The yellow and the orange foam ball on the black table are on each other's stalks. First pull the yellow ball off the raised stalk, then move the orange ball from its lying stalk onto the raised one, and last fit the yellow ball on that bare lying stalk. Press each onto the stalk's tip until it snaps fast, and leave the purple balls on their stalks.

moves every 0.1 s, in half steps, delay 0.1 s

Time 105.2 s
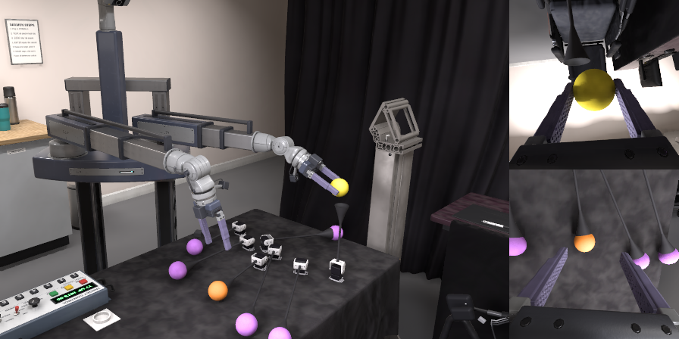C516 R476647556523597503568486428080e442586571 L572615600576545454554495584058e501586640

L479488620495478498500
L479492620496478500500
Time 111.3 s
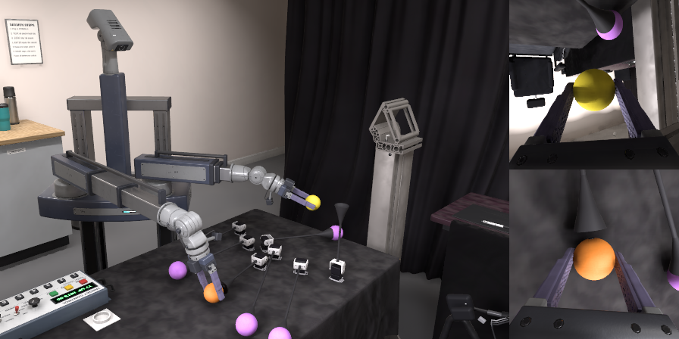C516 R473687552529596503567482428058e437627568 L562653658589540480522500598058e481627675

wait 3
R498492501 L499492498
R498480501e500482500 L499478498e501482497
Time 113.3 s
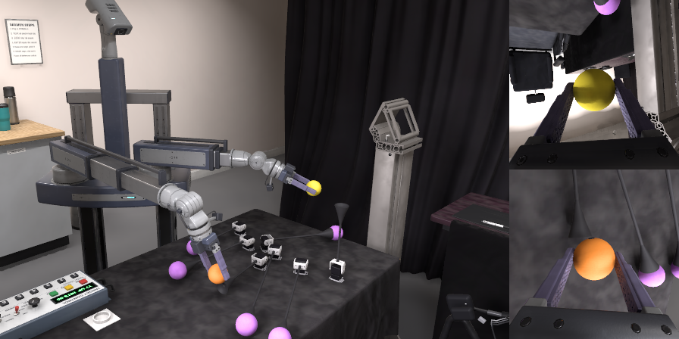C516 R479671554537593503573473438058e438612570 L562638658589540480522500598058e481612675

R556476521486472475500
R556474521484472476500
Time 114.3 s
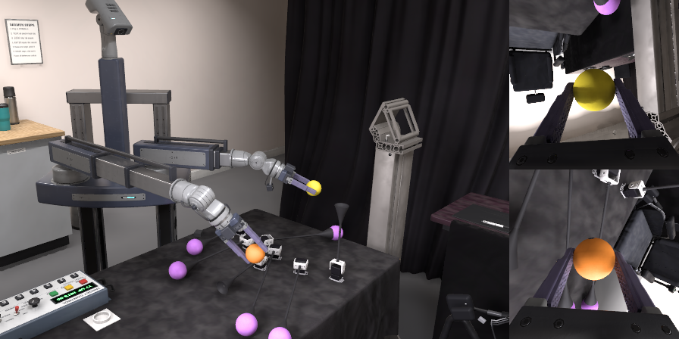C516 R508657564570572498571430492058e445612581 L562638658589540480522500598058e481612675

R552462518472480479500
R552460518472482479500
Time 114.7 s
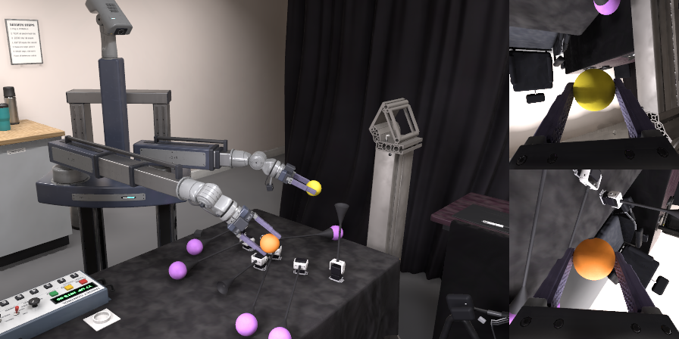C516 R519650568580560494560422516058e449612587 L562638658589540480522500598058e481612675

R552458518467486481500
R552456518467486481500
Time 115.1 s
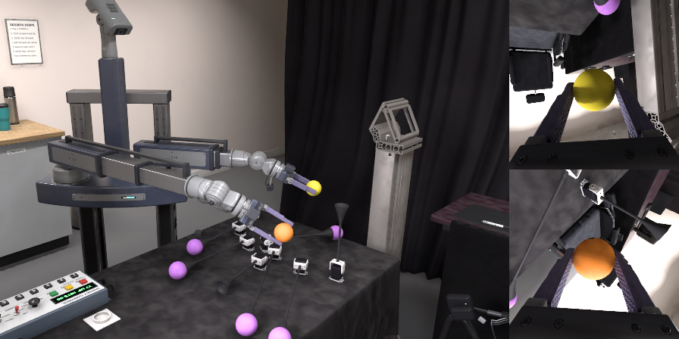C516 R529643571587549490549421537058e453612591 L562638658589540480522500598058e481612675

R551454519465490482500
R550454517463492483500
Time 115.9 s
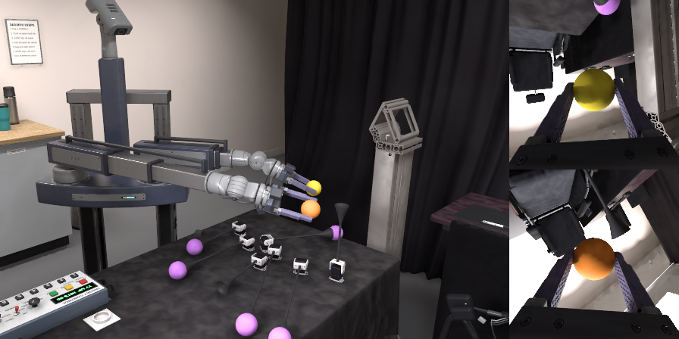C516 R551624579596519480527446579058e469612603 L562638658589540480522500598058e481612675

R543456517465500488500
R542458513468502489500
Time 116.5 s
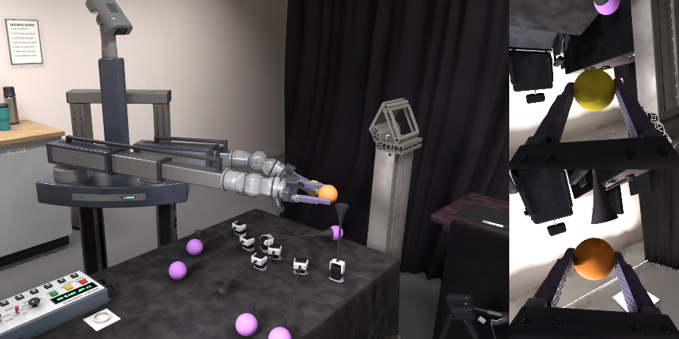C516 R565614583597503475524472593058e481612609 L562638658589540480522500598058e481612675

R540488514487502499500
R540498514493502503500
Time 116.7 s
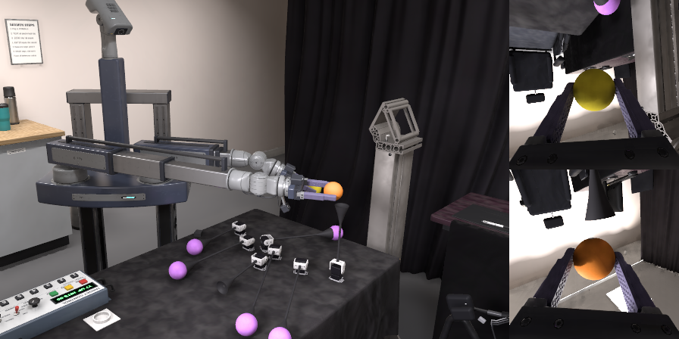C516 R569613585597501475525477594058e485612611 L562638658589540480522500598058e481612675

R533504513
R523506510500500504500
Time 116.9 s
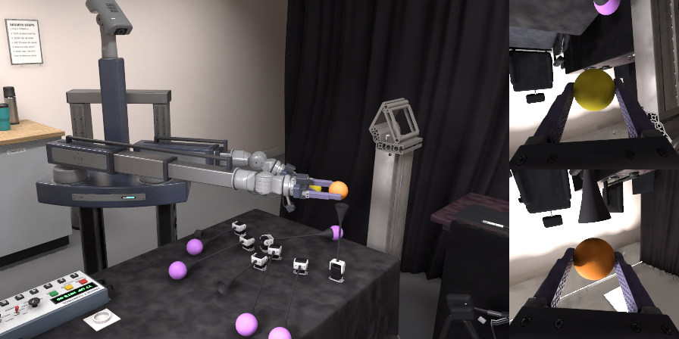C516 R572613586597501474525478594058e487612612 L562638658589540480522500598058e481612675

R510502504
hold
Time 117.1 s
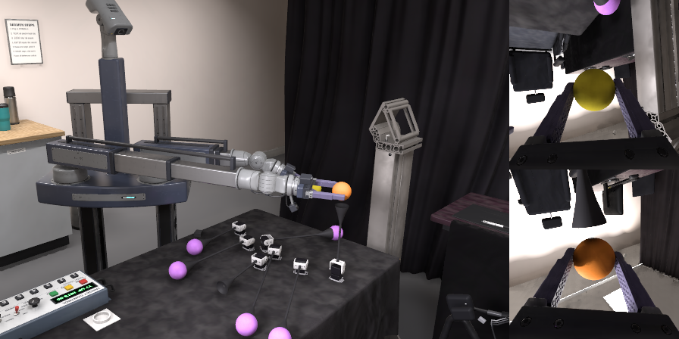C516 R574614587597503474526478594058e490612613 L562638658589540480522500598058e481612675

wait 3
R497500499 L497500499
R497508499e502512499 L497508499e501512497
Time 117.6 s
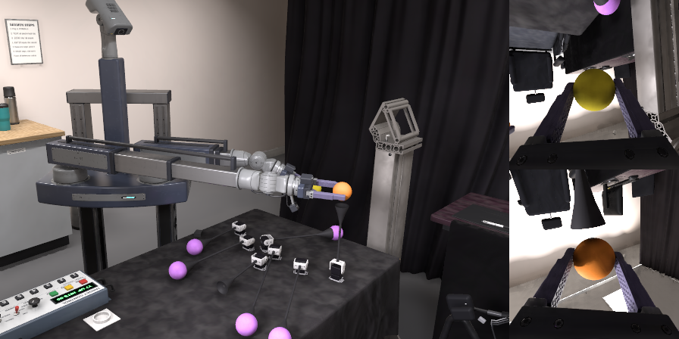C516 R574614587597503474526478594058e491612613 L562638658589540480522500598058e481612675

R497514499e502516499 L499514498e501516497
R497510499e502514499 L499510498e501514497
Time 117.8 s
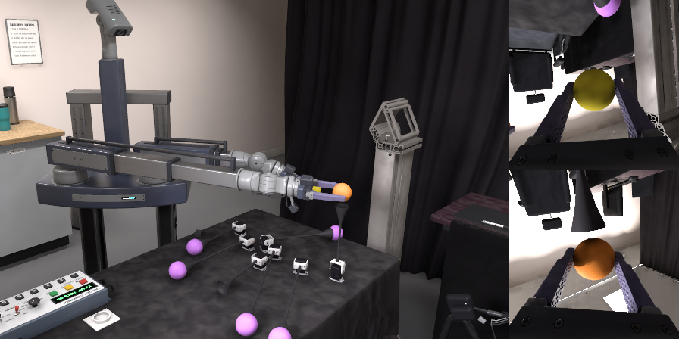C516 R574616587597503474526478594058e491614613 L562640658589540480521500598058e481614675

hold
hold
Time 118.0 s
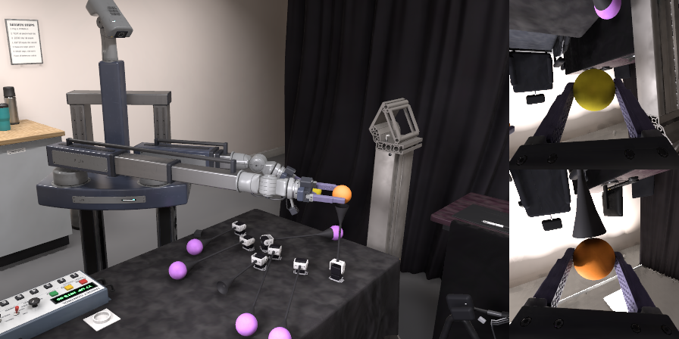C516 R574617587597503474526478594058e491615613 L562640657589540480521500598058e481615675

hold
R499500498
R499504498499502503500
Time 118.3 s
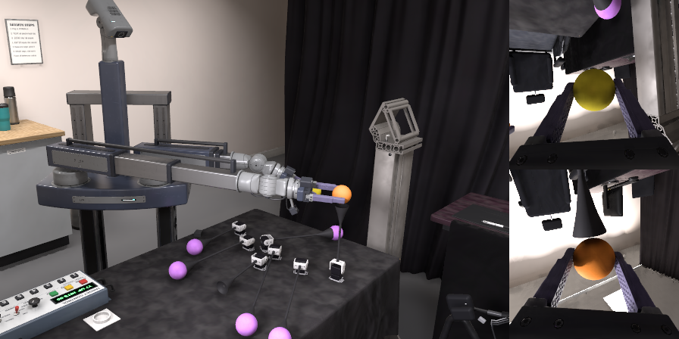C516 R574617587597503474526478594058e491615613 L562640657589540480521500598058e481615675

R499508498500502504500
R500510500502500506500
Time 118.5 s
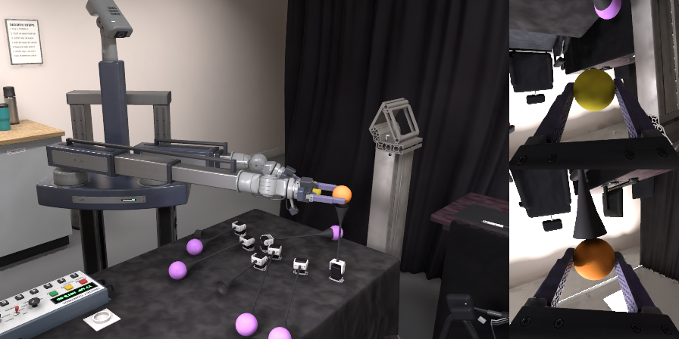C516 R574618587596504474527479594058e491615613 L562640657589540480522500598058e481615675

R499510498502500506500
R499510496502500506500
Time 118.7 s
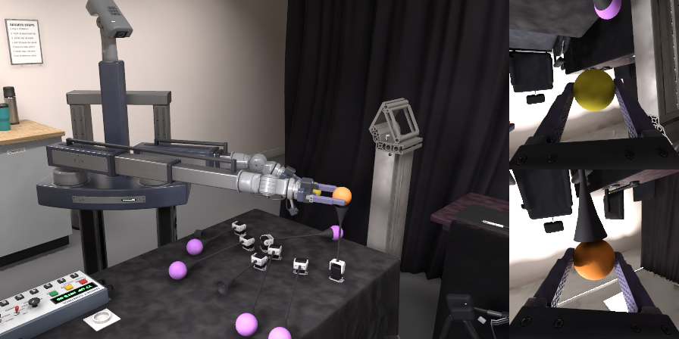C516 R575619587596507474527479594058e491615613 L562640657589540480522500598058e481615675

R497510499500500506500
R497510499502500506500
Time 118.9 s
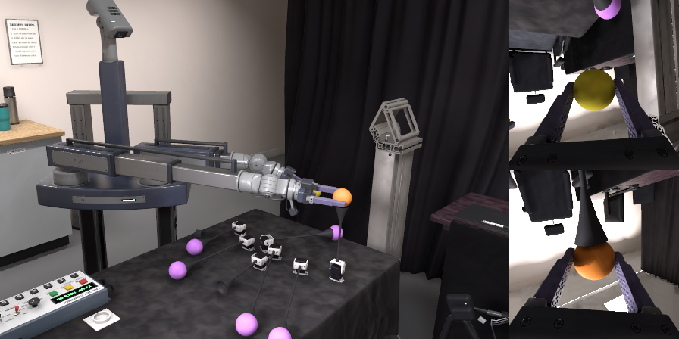C516 R575620587596509474527479594058e491615613 L562640657589540480522500598058e481615675

R497508499502500506500
R499496498500500500500
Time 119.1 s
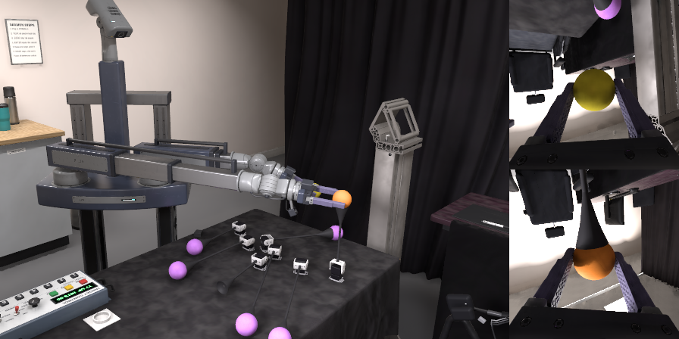C516 R575621587596510474528479594058e491615613 L562640657589540480522500598058e481615675

hold
hold
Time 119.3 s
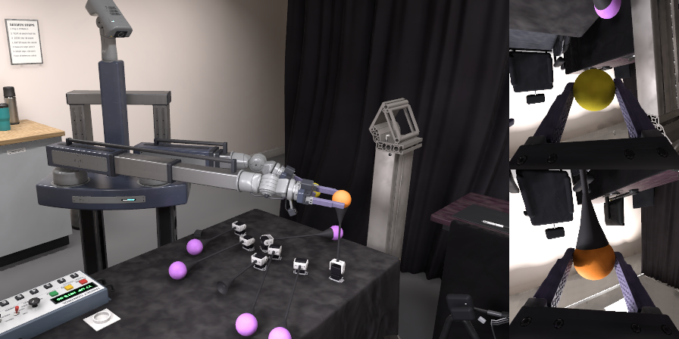C516 R575621587596510474528479594058e491615613 L562640657589540480522500598058e481615675

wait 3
R498496501500500500522
hold
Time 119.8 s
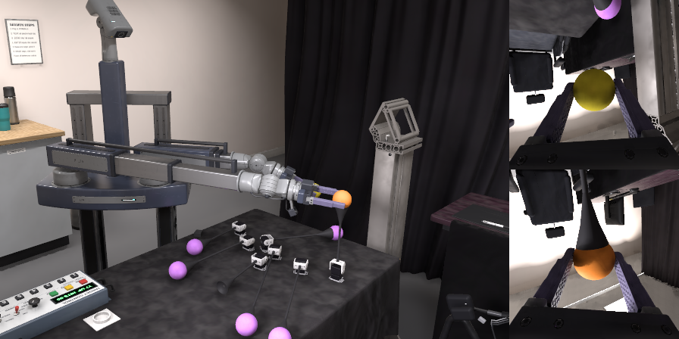C516 R575621587596510474528479594058e491615613 L562640657589540480522500598058e481615675

hold
hold
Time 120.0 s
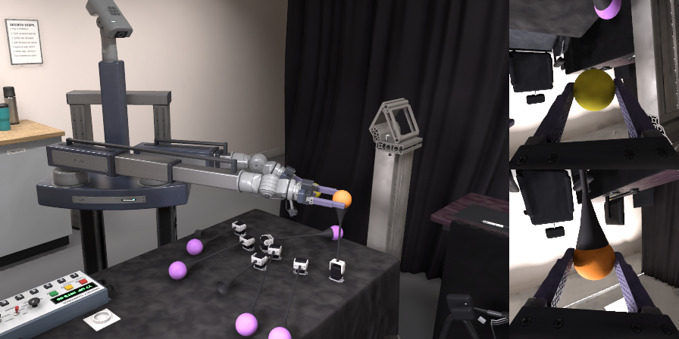C516 R575621587596510474528479594058e491615613 L562640657589540480522500598058e481615675

hold
hold
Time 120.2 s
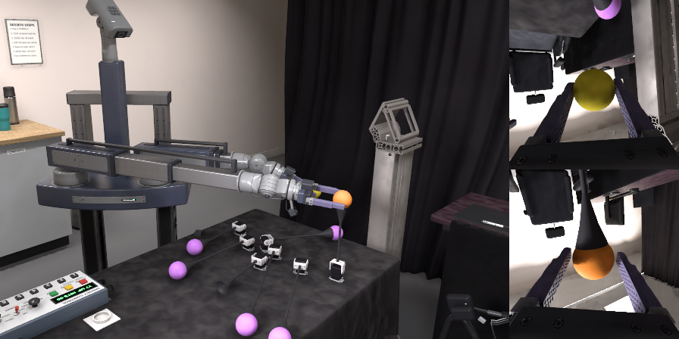C516 R575621587596510474528479594078e491615613 L562640657589540480522500598058e481615675

hold
hold
R475496503
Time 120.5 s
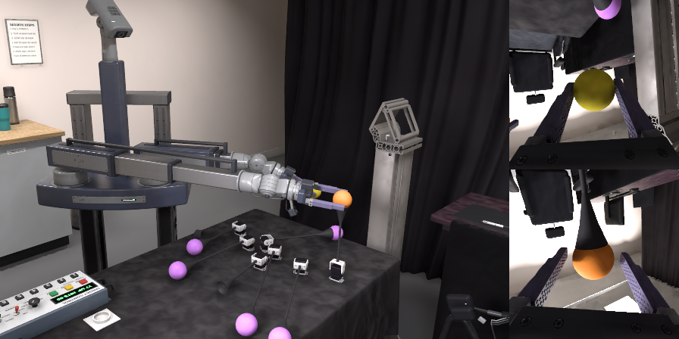C516 R575621587596510474528479594080e491615613 L562640657589540480522500598058e481615675

R450496509
R418496516
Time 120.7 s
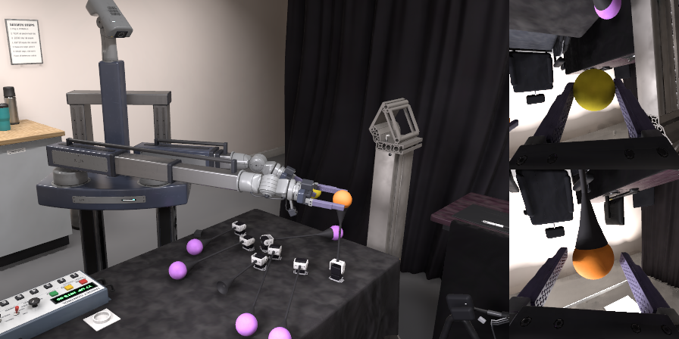C516 R572621587596510474528479594080e487615614 L562640657589540480522500598058e481615675

R402498518 L495498498502500499500
R392502509499504503500 L485502484511500500500
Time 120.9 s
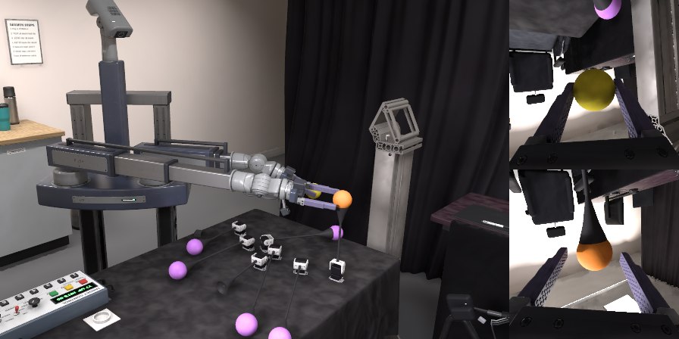C516 R563621589596510474528479594080e477615616 L562640657589540480522500598058e481615675

R389506497500508504500 L473506470522502500500
R388510484499512507500 L463508457532504500500
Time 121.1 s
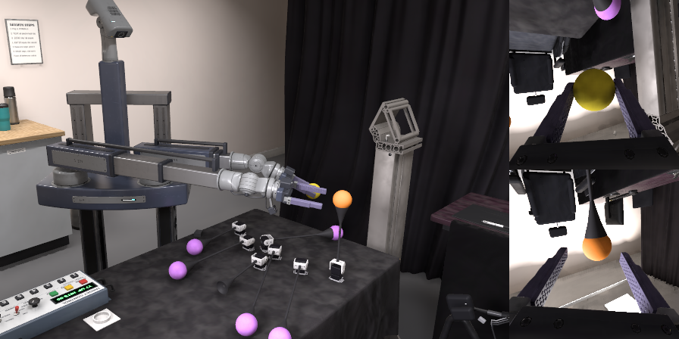C516 R552622590595511472530480593080e467615618 L560641656589541482522496598058e479615672

R389512476499514507500 L459508452537504500500
R389514471499514509500 L456508449537504500500
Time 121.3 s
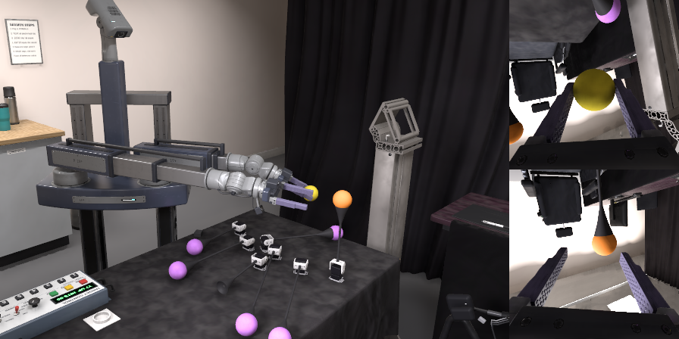C516 R544623589594512469533481592080e462615619 L558642652589543485523487597058e477615669

R389516469499514509500 L456508449538504502500
R389516469499514509500 L456510449538506504500
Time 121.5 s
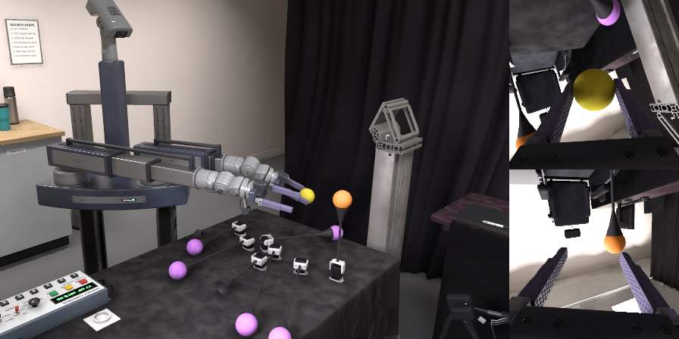C516 R533624586592515464538482591080e452615620 L553643647589545489524475594058e474615663

R390516467499516509500 L456510449538506504500
R388516467499516509500 L453510448539506506500
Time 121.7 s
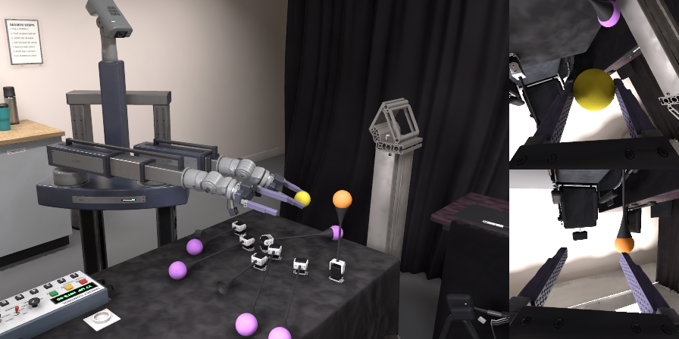C516 R521626583590518460543484589080e443615620 L549644642588547494526462589058e471615657

R388516467499516509500 L453510448539506506500
R389516469502514510500 L454510445538508509500
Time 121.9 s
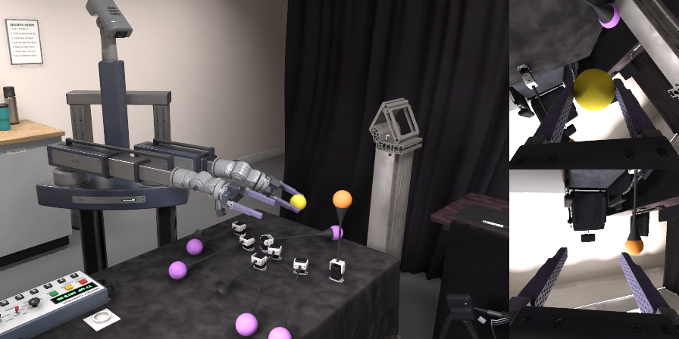C516 R510628580587521455548485586080e434615620 L544645637587549499528451582058e468615651

R389516469502514510500 L455510447536508509500
R389516469502514510500 L452510446536508509500
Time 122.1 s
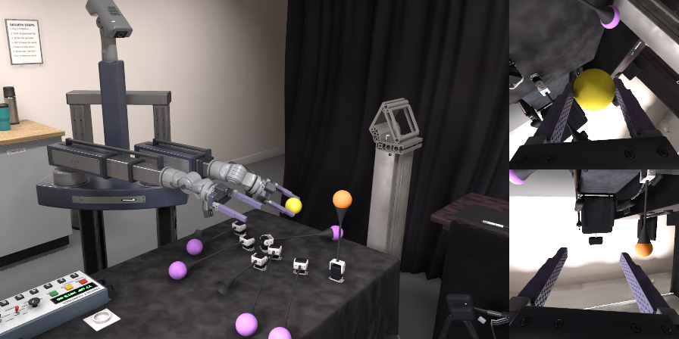C516 R496630576583524450554487583080e421615621 L539647630586551504533439572058e464615641

R388516467502516510500 L452510446537508511500
R386516468502516510500 L452512446538510513500
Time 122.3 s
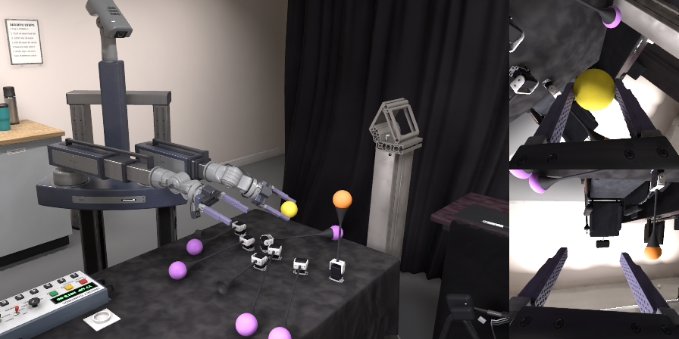C516 R488631574580526447557488581080e416615621 L535648626585552508535433565058e463615638

R386516468502516510500 L452512446536510514500
R387516470502514510500 L452510446536510514500
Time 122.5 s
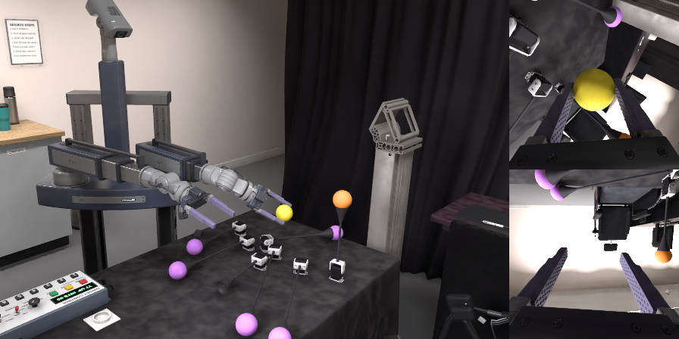C516 R473634570575530442563490577080e404615621 L529649619582555513542425552058e460615627

R389514469502514510500 L452510446534510514500
R387514470503514507500 L452510446534510514500
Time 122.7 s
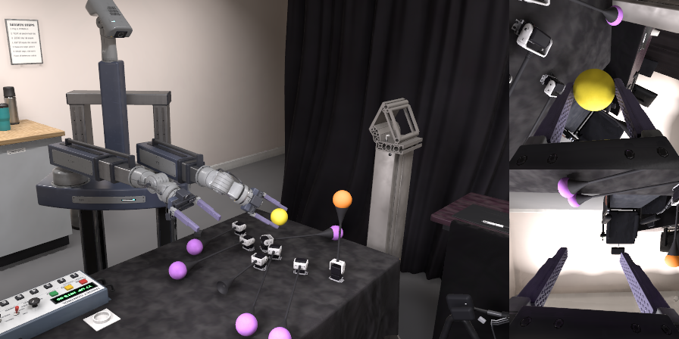C516 R465635567572532439566492574080e400615621 L526650615581557516546422543058e459615624

R389516469504514509500 L452510446533512517500
R387516470504514509500 L452512444533512517500
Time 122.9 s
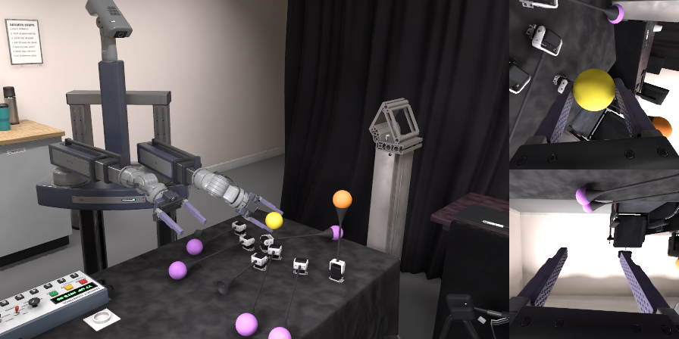C516 R451637563568535435571493570080e388615621 L520652608578559521552420529058e456615613

R387516470504516509500 L452512444532512520500
R387514470504516509500 L452510444532512520500
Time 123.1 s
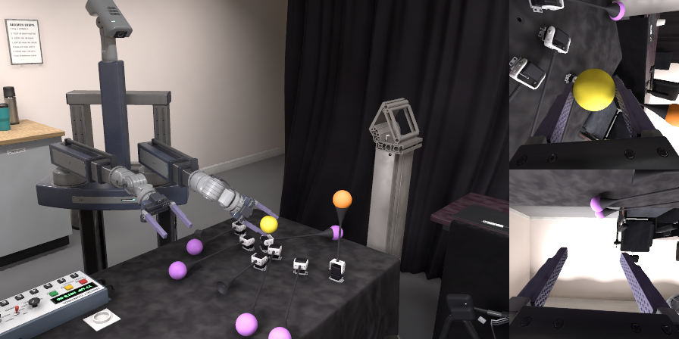C516 R442639561564538433573495568080e384615620 L516653604576560524557420520058e455615610

R389516469504514509500 L452510444532514520500
R389514471504514509500 L451510442530514520500
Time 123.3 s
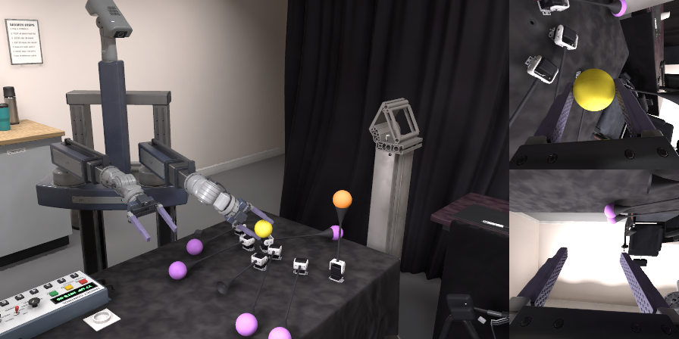C516 R428641557558541430578497563080e373615620 L510654596572563529564424506058e452615599

R394514471504514509500 L451510442528514521500
R407512477503512507500 L450510445529514523500
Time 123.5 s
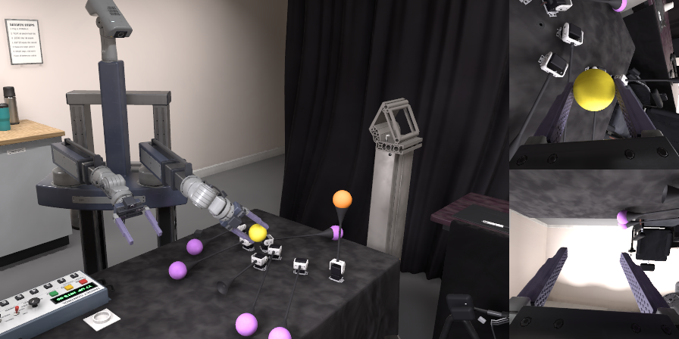C516 R417642554554544428581498559080e367615619 L505655590569565532570428494058e450615591

R423510481504510505500 L449510443529516523500
R457506489 L449510443527516524500
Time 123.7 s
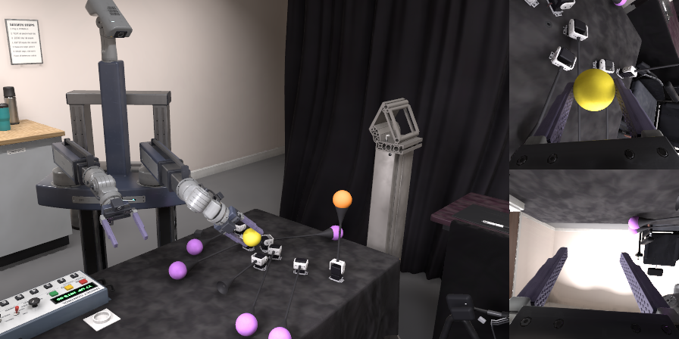C516 R408644552550546426583499556080e362615619 L500657585566567535574435484058e448615584

R483502494 L451510442525516525500
L451510442525516525500
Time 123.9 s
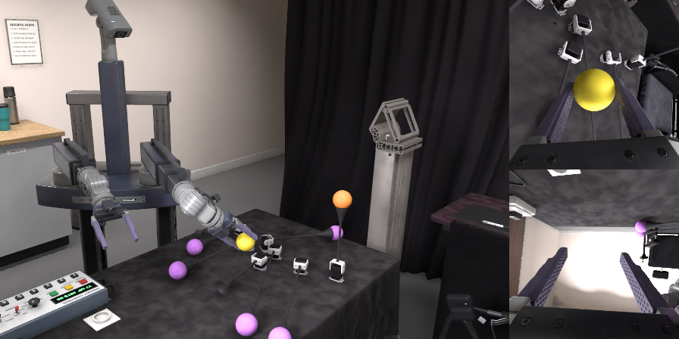C516 R404644551549547426584499555080e361615619 L496657580563568537577441476058e447615580

L450510440524518527500
L448510441524518527500
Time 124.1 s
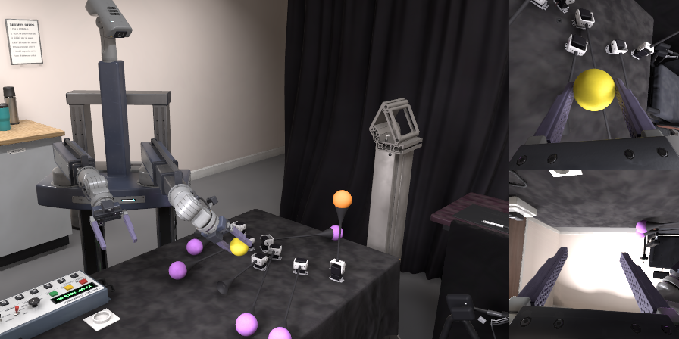C516 R404644551548547426584499555080e360615618 L491659574559570540580451466058e445615573

L448510441521518526500
L449510443519518527500
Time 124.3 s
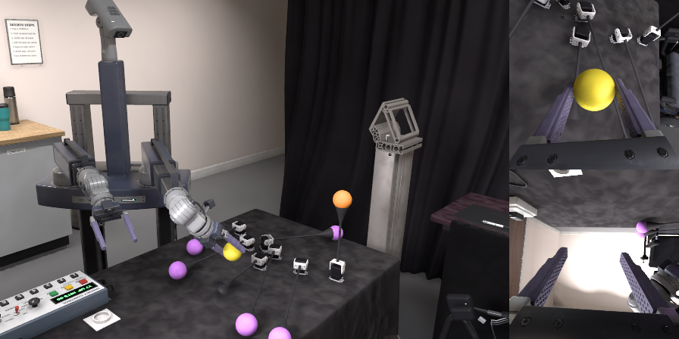C516 R404644551548547426584499554080e360615618 L485660567554572543582465455058e442615562

L449508443519518527500
L456506449516518524500
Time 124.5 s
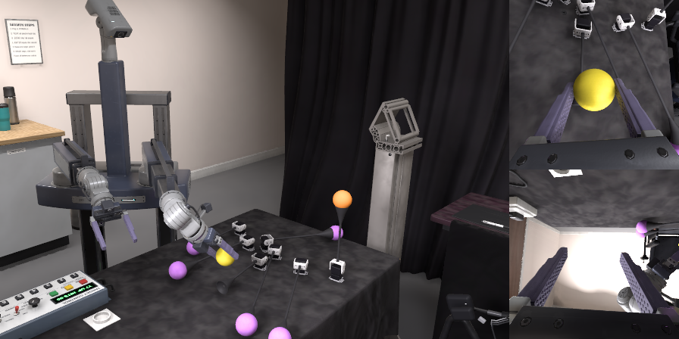C516 R404644551548547426584499554080e361615618 L479661561550574544582476448058e440615555

L464506458512514519500
L478504477507508512500
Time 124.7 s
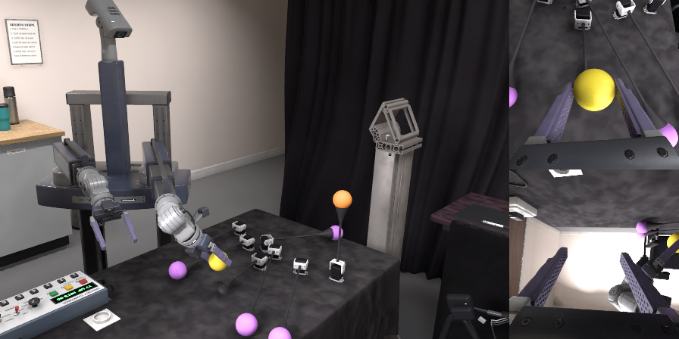C516 R404644551548547426584499554080e361615618 L475662555547575546580485442058e439615550

L490500491
hold
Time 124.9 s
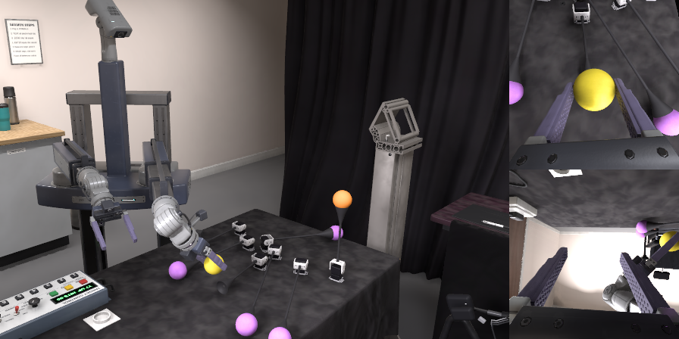C516 R404644551548547426584499554080e361615618 L473663553545576546579490440058e438615549

hold
hold
hold
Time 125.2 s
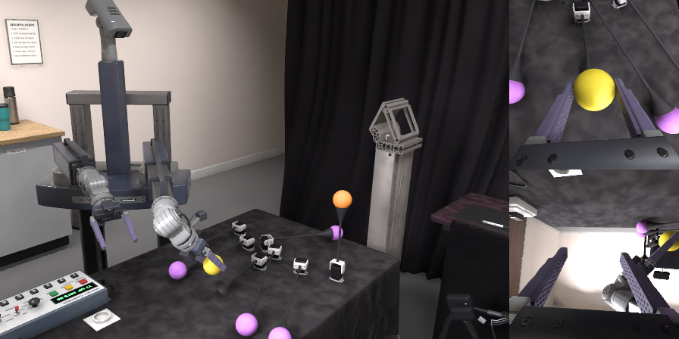C516 R404644551548547426584499554080e361615618 L473663553545576546579490440058e438615549

L503498501
R501498502
hold
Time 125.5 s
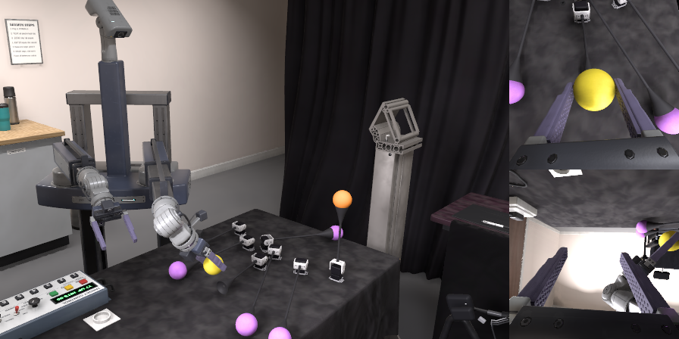C516 R404644551548547426584499554080e361615618 L474663553545576546579490440058e439615549

hold
R498498501
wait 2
R500506500e500508500 L499506503e501508502
